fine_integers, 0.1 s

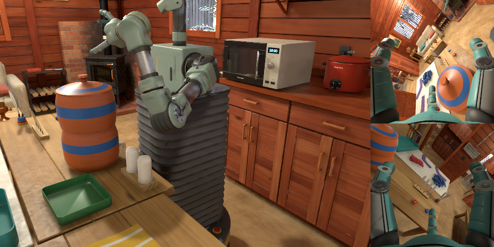R 182 -470 485, 93 32 -20, 34 -93 12, 142, tips 0 -82 147, 71 41 147, -71 41 147. L 387 74 515, -4 -99 -14, -93 10 -37, 142, tips 0 82 147, 71 -41 147, -71 -41 147. Base. Camera 794 1104 579, -55 -76 -35, -81 59 0
18203,-46974,48457,-22741,-5207,-19025,14210,0,-8182,14668,7069,4080,14675,-7069,4080,14675,38728,7450,51514,10471,-16247,13618,14210,0,8201,14657,7111,-4103,14652,-7110,-4104,14652,0,0,0

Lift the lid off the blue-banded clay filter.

20617,-44226,48817,-23389,-4743,-17879,12903,0,-6982,14668,6069,3480,14675,-6069,3480,14674,38472,7842,51274,10793,-16388,13380,12969,0,7001,14657,6111,-3503,14652,-6110,-3505,14652,-19,27,0
